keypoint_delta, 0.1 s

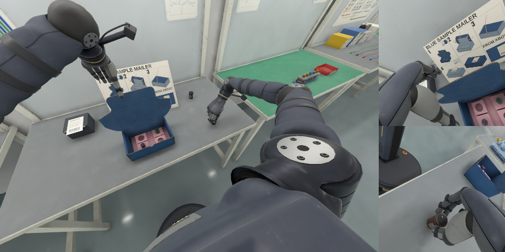R 156 579 516, 0 100 0, -71 0 -70, 23, tips 15 27 124, 24 64 125, 6 66 125, -10 40 64, -21 39 58. L -262 264 395, 0 100 0, 56 0 -83, 96, tips 15 12 123, 21 -106 124, 4 -106 125, -13 -107 122, -28 -104 102. Base. Camera 1420, 0 78 63, 100 0 0

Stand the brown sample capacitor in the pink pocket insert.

R500500500490501489511501511t501511498i499494499m500494499r500500497l501500498 L500500500 B500500500
